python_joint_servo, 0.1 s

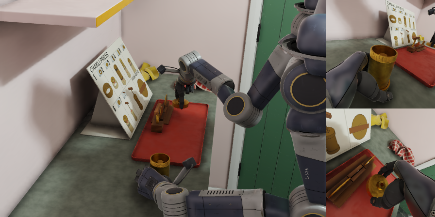R joints -24 38 63 80 -52 -66 31, 520 -410 870, 0 0 -100, 40 -92 0, 58, tips 15 10 125, 24 83 126, 6 84 125, -10 42 57, -22 41 52. L joints -4 -7 10 83 75 -55 -39, 429 51 825, 1 -79 -61, -96 17 -23, 76, tips 15 -1 124, 21 -93 125, 4 -92 125, -12 -93 122, -27 -93 108. Torso joints 638. Base. Camera 121 926 1511, 30 -85 -44, -94 -35 3
right.servo_j([-0.425, 0.667, 1.101, 1.405, -0.909, -1.149, 0.537])
right.gripper.move(0.058)
right.move_thumb(0.015, 0.010, 0.125)
right.move_index(0.024, 0.083, 0.126)
right.move_middle(0.006, 0.084, 0.125)
right.move_ring(-0.010, 0.042, 0.057)
right.move_little(-0.022, 0.041, 0.052)
left.servo_j([-0.061, -0.116, 0.169, 1.457, 1.314, -0.969, -0.673])
left.gripper.move(0.076)
left.move_thumb(0.015, -0.001, 0.124)
left.move_index(0.021, -0.093, 0.125)
left.move_middle(0.004, -0.092, 0.125)
left.move_ring(-0.012, -0.093, 0.122)
left.move_little(-0.027, -0.093, 0.108)
torso.move(0.638)
base.move(0.000, 0.000, 0.000)

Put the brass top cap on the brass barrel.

right.servo_j([-0.429, 0.660, 1.098, 1.431, -0.869, -1.153, 0.473])
right.gripper.move(0.043)
right.move_thumb(0.017, 0.034, 0.122)
right.move_index(0.022, 0.070, 0.124)
right.move_middle(0.006, 0.071, 0.123)
right.move_ring(-0.011, 0.043, 0.056)
right.move_little(-0.021, 0.041, 0.051)
left.move_index(0.021, -0.092, 0.125)
left.move_ring(-0.012, -0.094, 0.122)
left.move_little(-0.028, -0.095, 0.108)
